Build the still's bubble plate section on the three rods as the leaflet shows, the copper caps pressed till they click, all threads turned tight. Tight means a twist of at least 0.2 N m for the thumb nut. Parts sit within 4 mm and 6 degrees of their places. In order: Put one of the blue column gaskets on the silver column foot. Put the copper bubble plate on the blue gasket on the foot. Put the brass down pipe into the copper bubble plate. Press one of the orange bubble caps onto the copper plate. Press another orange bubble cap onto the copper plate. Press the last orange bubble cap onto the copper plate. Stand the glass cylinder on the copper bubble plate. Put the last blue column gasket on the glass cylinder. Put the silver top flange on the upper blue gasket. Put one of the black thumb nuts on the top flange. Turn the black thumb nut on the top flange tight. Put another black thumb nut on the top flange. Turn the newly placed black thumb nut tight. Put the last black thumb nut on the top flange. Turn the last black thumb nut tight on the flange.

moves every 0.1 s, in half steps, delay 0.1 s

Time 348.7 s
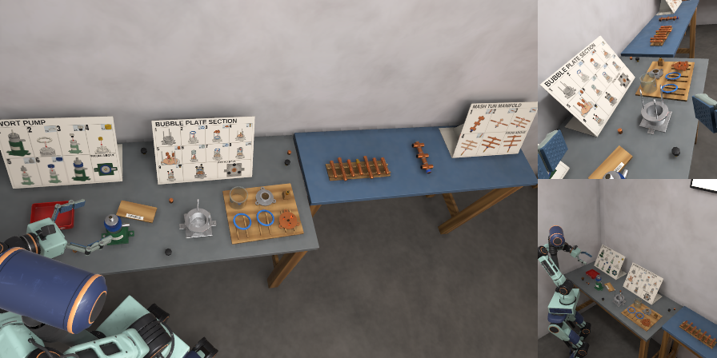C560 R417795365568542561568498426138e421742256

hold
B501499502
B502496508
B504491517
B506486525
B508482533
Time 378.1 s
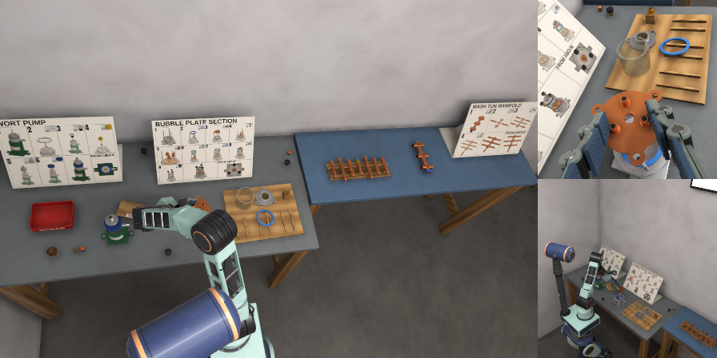C560 R488849405555568548565501424046e503739341

R499520499
R499530499
R500542500
R501550499
R501554499
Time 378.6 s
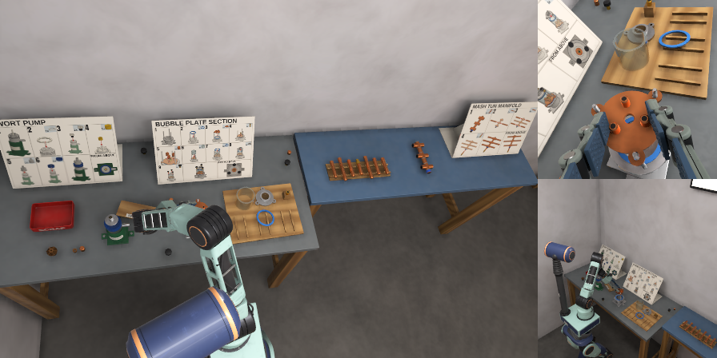C560 R488856405556568548565500424046e500743345

R500554500
R500552500
R500550500
R501538499
R501526499
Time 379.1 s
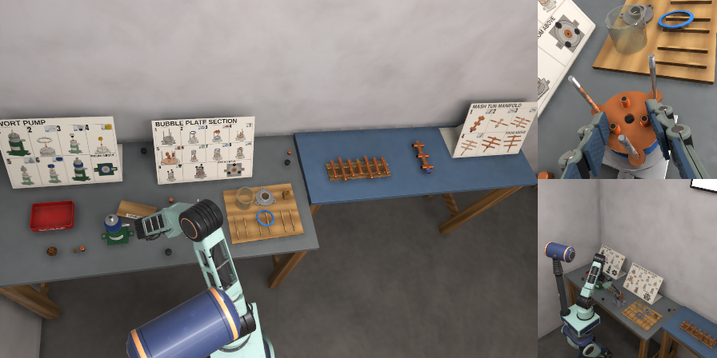C560 R488871405555568548565500424046e494751353

R501512499
R500504500
hold
hold
R500500500500500500510
R500500500500500500507
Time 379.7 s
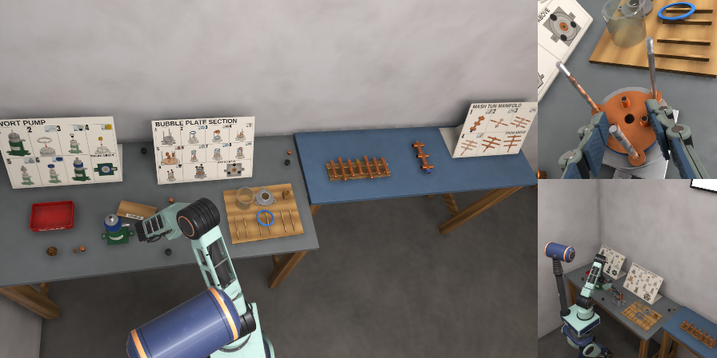C560 R488875405555568548565500424046e493753354

hold
hold
hold
hold
R500472500e516486491
R500444500
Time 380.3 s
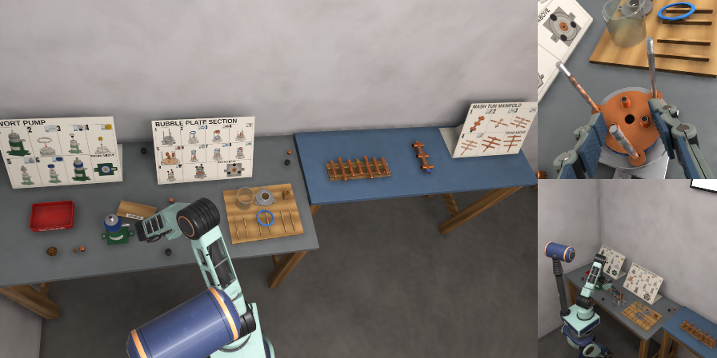C560 R488875405555568548565500424054e493753354

R500428500
R500428500
R501428501
R510428505501500499488
R534446515501498499500
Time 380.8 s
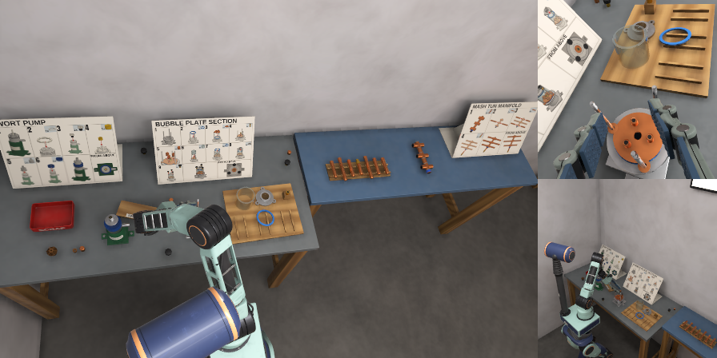C560 R488855406555568548565501424053e501743345

R557468526499496499500
R580496535499494499500
R594516541501492499500
R598526540501492499500
R598526540501492499500
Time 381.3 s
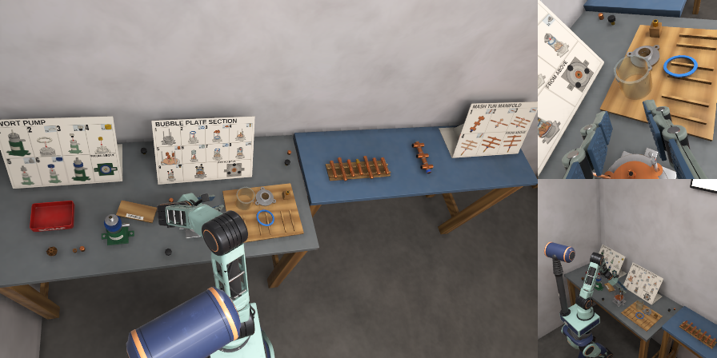C560 R507851414553567551569500428042e510737339

R596524541503490500500
R598526543501490501500e541504517
R596526541500492500500
R596526541500492500500
R596526541501490499500
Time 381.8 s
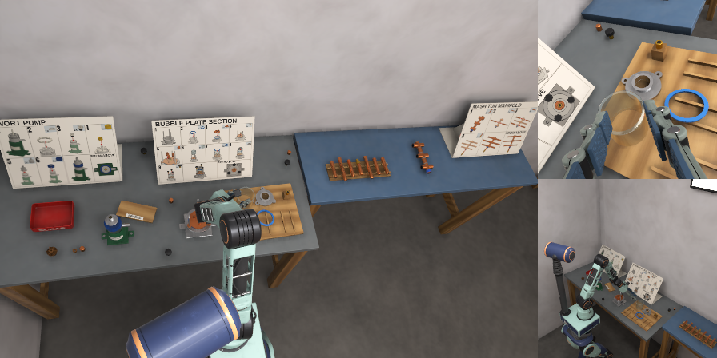C560 R534858426549567556575500434042e520738343

R598524543503490500500
R598526543503492500500
R595526542501492499500
R596526544501492499500
R595524542501492501500
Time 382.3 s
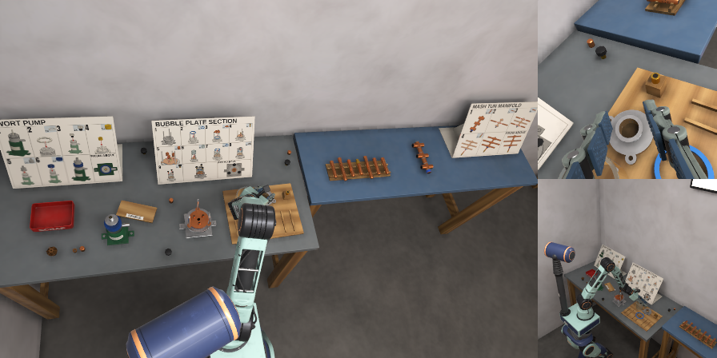C560 R561865438545566560580499440042e531743351

R594524541501490501500
R587522539501492499500
R571518532501494499500
R550514524503494500500
R525506512
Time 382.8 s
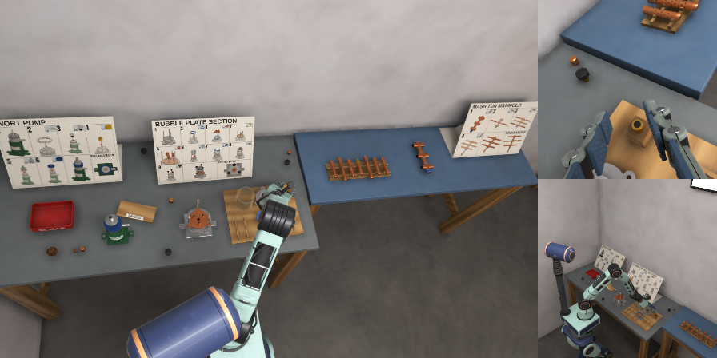C560 R584871448542566563584499446042e546750357

R507502504
hold
hold
hold
R499518501500500500488e515512508
R499534501e529524514
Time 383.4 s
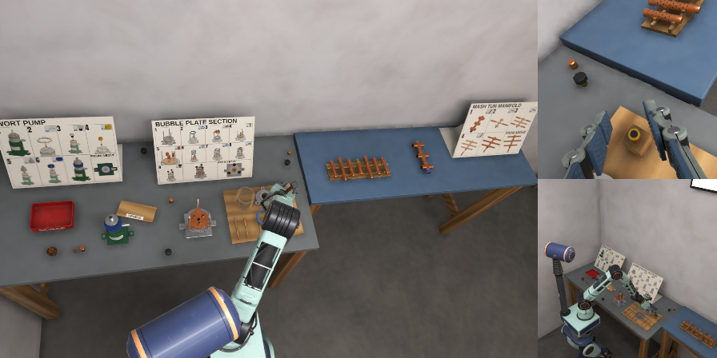C560 R586872449541565564584500447042e550752358

R501538501e528526515
R500530500500500500500e518522513
R500518500
hold
hold
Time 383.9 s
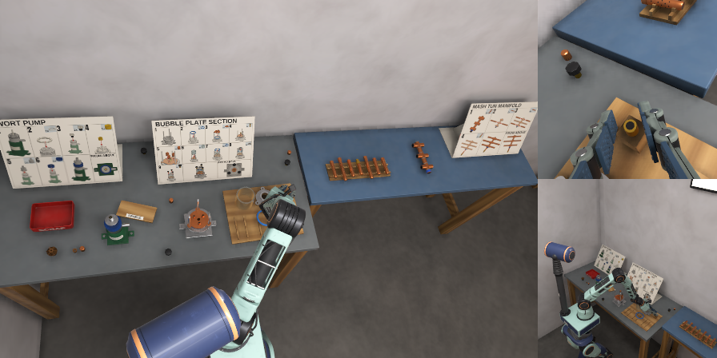C560 R586879449541565564584500446030e555758361

hold
R499500499500500500479
hold
R500500500
hold
hold
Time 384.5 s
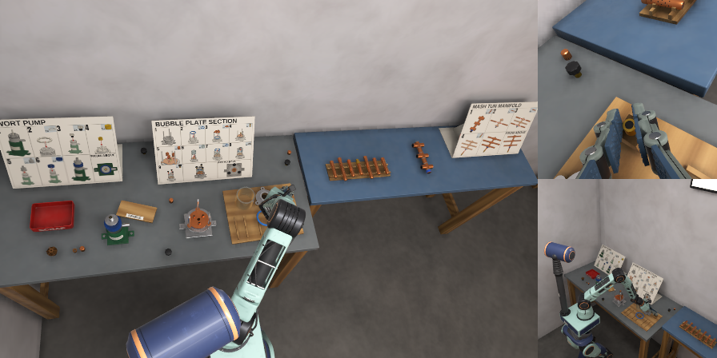C560 R586880449541565564584500446015e555758361

hold
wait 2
R500472500
R499446499
R489432494
R473436489500502500500
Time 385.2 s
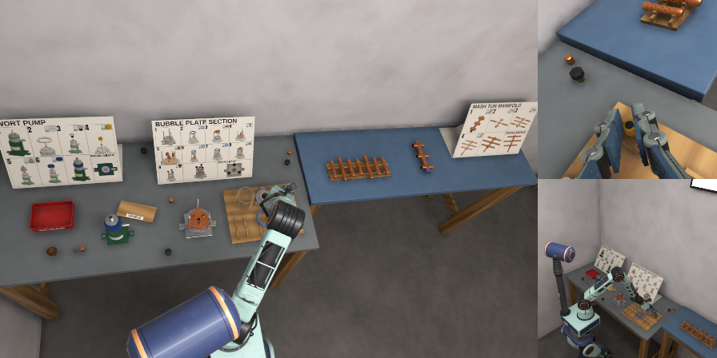C560 R586874449541565564584500446014e553754358

R447450479500506500500
R420464468500508500500
R406472459499510499500
R404474459499510499500
R405474460499510499500
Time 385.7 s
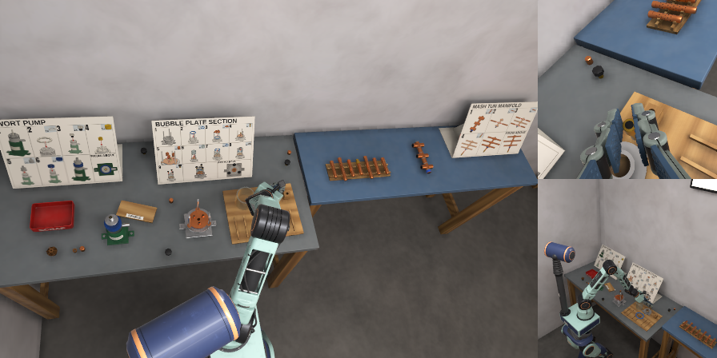C560 R569861442544565562582500442014e539742349

R404474459500510500500
R402474457500510500500
R405474458497508500500
R404474459497508500500
R405474460500510500500
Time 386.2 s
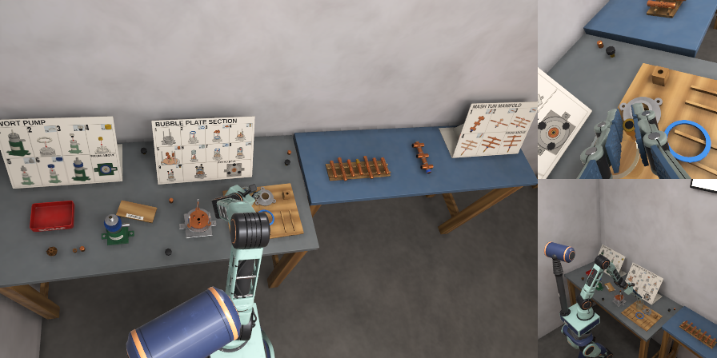C560 R543853430549565558577500436014e525736341

R404474462500510500500
R402472460499510499500
R404472459499510499500
R402474460500508500500
R401474459500508500500
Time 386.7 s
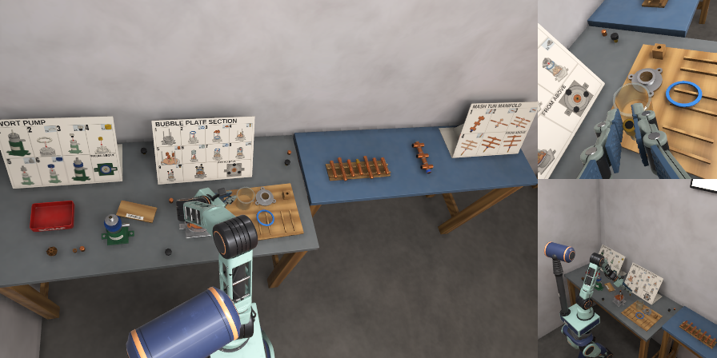C560 R516846419553565554571500430014e516734336

R405478460499510499500
R417496468499508499500
R434518474500506500500
R458540482500504500500
R478554491
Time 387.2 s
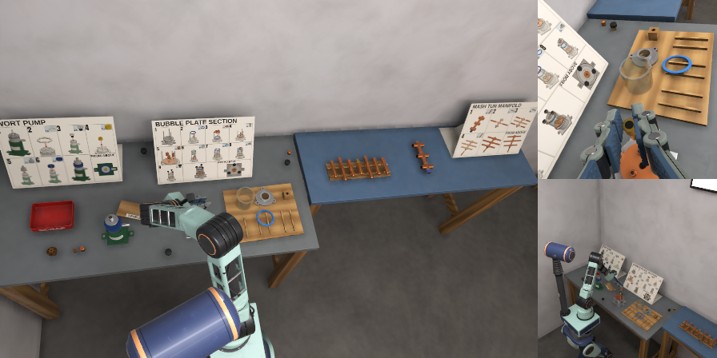C560 R493843408557565550566500425014e506737338

R492560497
R499560499
R500556500e486528535
R500546500
R500526500
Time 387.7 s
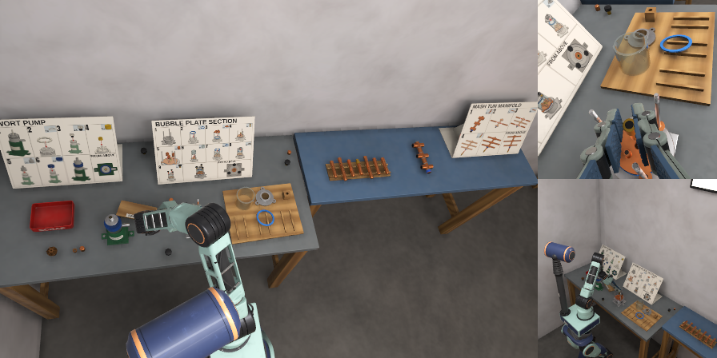C560 R490859407558565549565500424014e500745348

R500508500
hold
hold
hold
hold
R500508500
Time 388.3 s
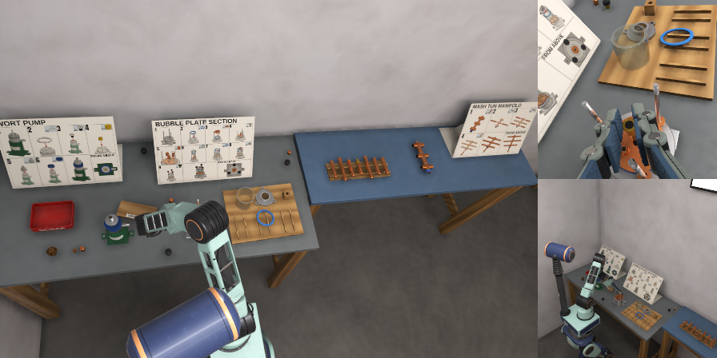C560 R490862407557565549565500424014e499747350

R500518500501500501500
R499522501
R500518500
R500518500
R500520500
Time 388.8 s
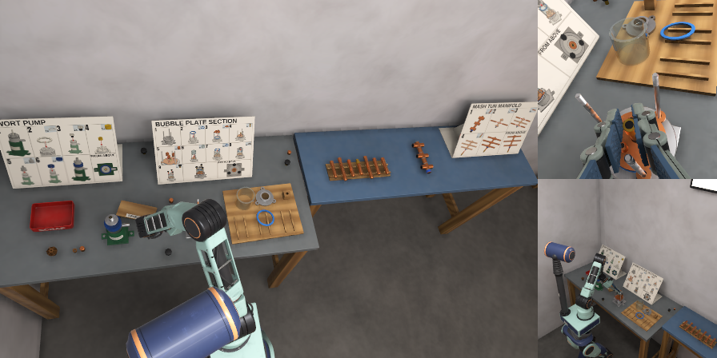C560 R490867407557565550565501424014e497749352

R500520500
R499520499
R499522499
R500520500
R500512500
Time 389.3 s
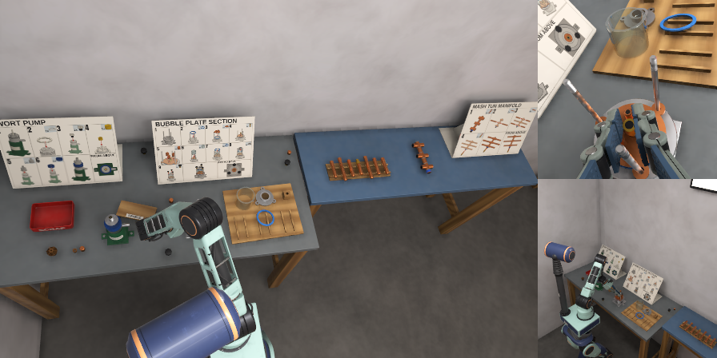C560 R490873407557565550565501424014e495753355

R500504500
hold
hold
R500500500500500500510
R500500500500500500507
hold
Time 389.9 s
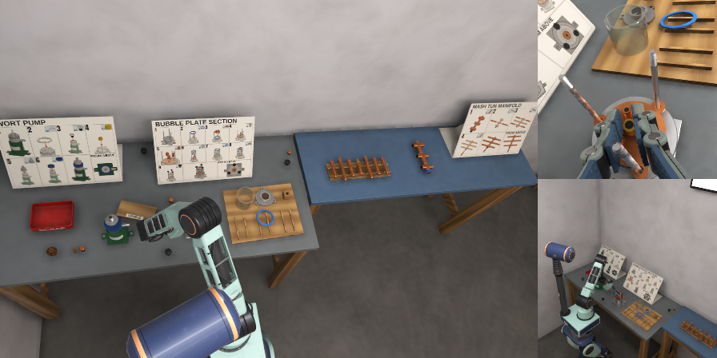C560 R490874407557565550565501424017e494754356

hold
hold
hold
R500472500
R500444500
R500430500
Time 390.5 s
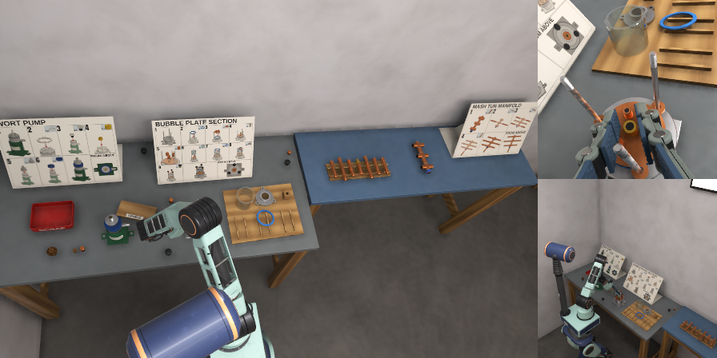C560 R490872407557565550565501424021e495752354

R501430501
R504428504
R510432510501500499520
R529452531501498499500
R551478551501496499500
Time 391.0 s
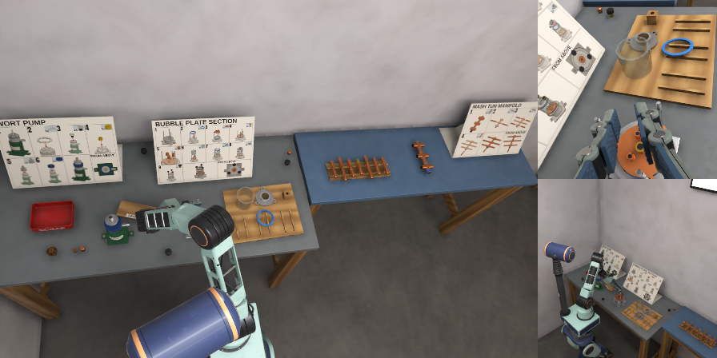C560 R491852408557565550566501425022e503741344

R569502567501494499500
R573518571501492499500e532508525
R573526571501492499500
R574528573500492500500
R576526574501490499500
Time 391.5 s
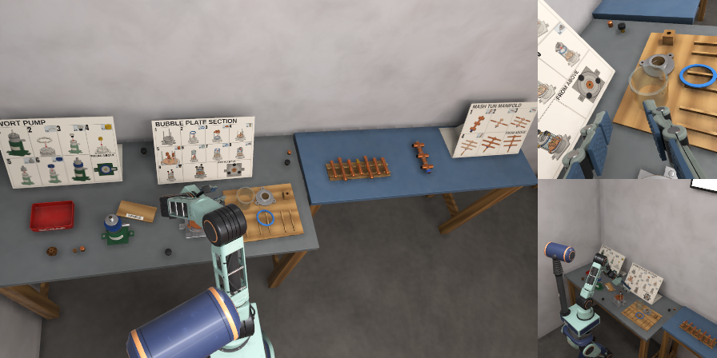C560 R508853426555564553569501428041e511742347

R574528573501490499500
R574528573503492500500
R574526573503492500500
R574526573503490500500
R574528573503490500500
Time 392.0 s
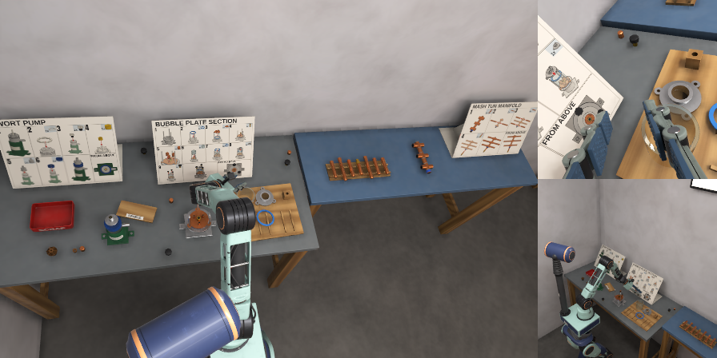C560 R529860446552563558574500433041e518747357

R574528573500492500500
R573526574500492500500
R574526576503490500500
R573528574503490500500
R576528574503492500500
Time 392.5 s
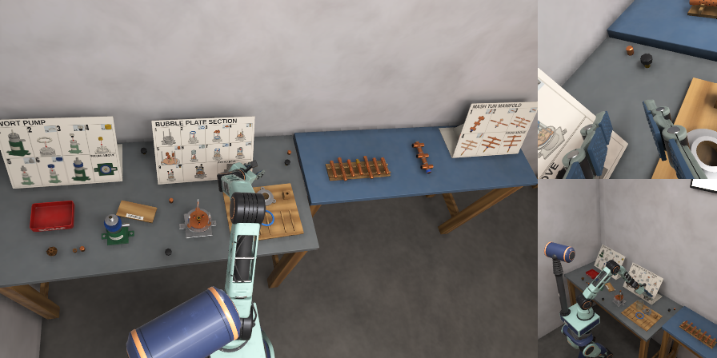C560 R550867467547563562579500439041e527757367

R574526576503492500500
R573526574503490500500
R573526574503490500500
R576528577501490499500
R574528576503492497500
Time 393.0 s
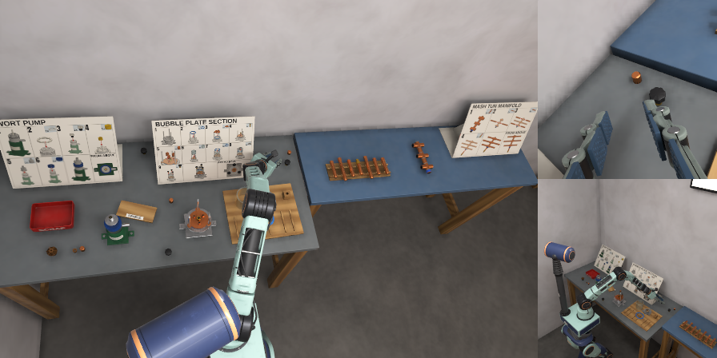C560 R572875490543562566584500446041e540776378

R570526571504492499500
R564522568503492500500
R552516558503492500500
R537514542
R518506525
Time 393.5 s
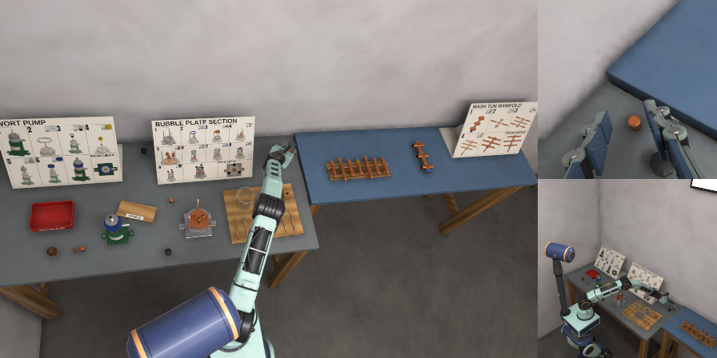C560 R588880505539561569587499451041e549792383

R504502510
hold
hold
hold
hold
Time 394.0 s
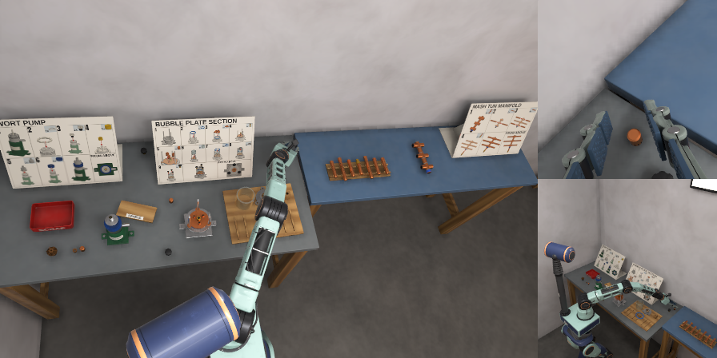C560 R591881508539560570588500452041e552797383

R499518499500498500488
R499536496
R497542497500498500500
R497532500
R500518500
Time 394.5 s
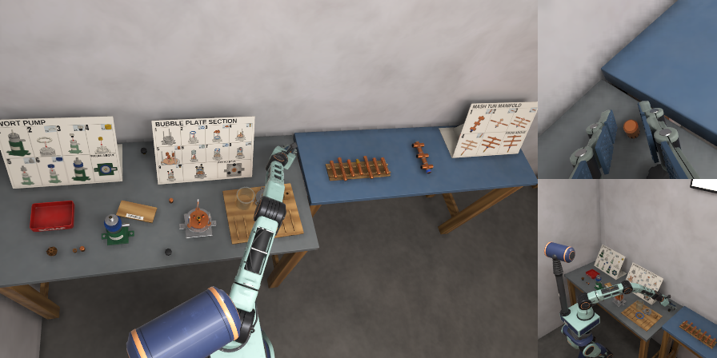C560 R590887508538560570588500453029e550800384

hold
hold
hold
R501500499500500500478
hold
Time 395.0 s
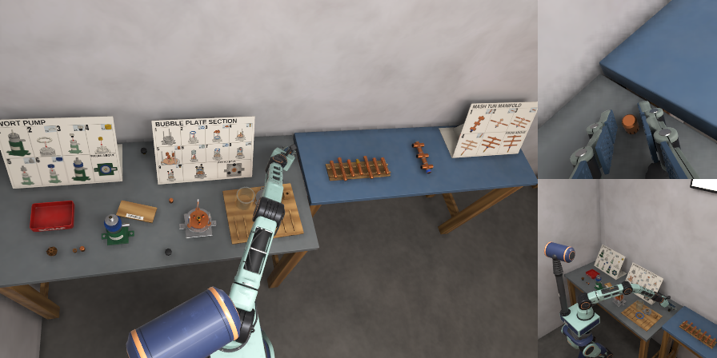C560 R590890508538560571588500453029e550802385

hold
hold
hold
hold
hold
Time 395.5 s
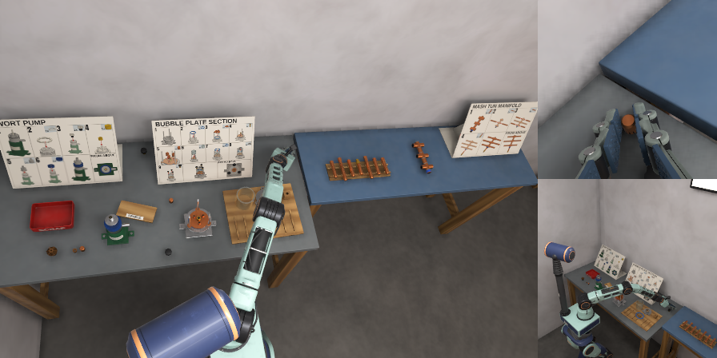C560 R590890508538560571588500453017e550802385

hold
R491480484
R481462465
R474450455
R476454451
R472456450
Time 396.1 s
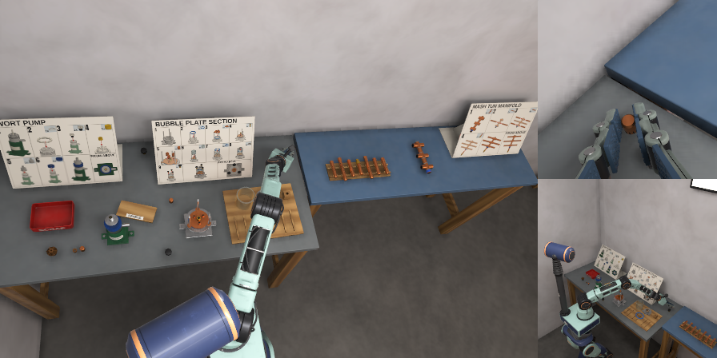C560 R587881501538559571588500453017e546790383

R468456448499502501500
R458460444499504501500
R447466438497504500500
R434472433497506500500
R426476430497508500500
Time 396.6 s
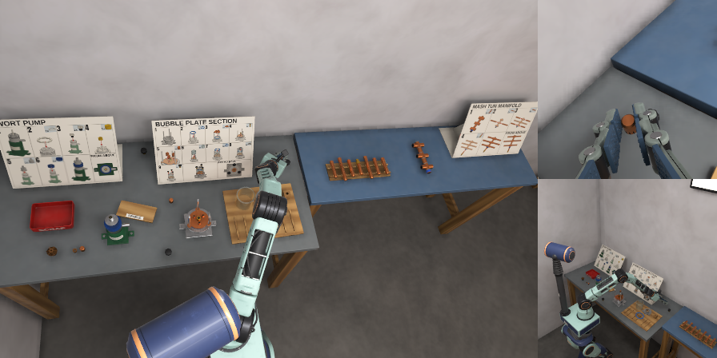C560 R573869484539560570587500451017e543766372

R423478430497508500500
R421478428499508499500
R421480428500508500500
R421480428499508501500
R423478430497508500500
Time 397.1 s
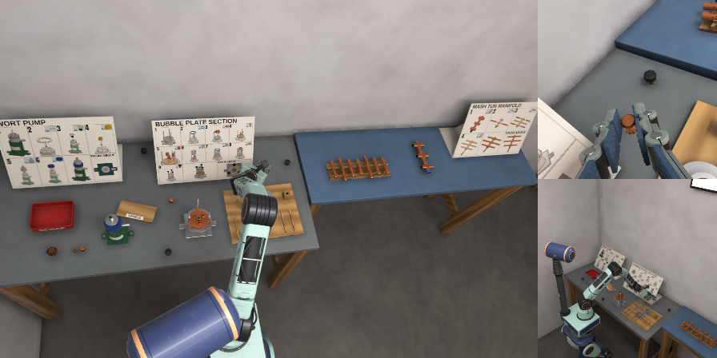C560 R554864466543560568584501446017e535755365

R421478428497508500500
R421478428499508499500
R421478428499508499500
R421478431499508499500
R423478430497508500500
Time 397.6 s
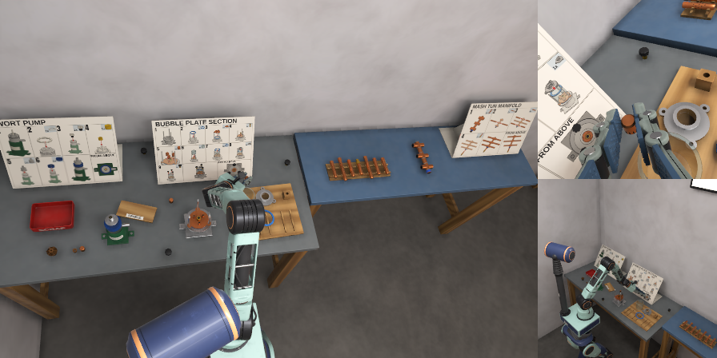C560 R533857447548560564580500440017e524746355

R421478428497508500500
R421480428499508499500
R420480430499508499500
R421478431500508500500
R420478427499508501500
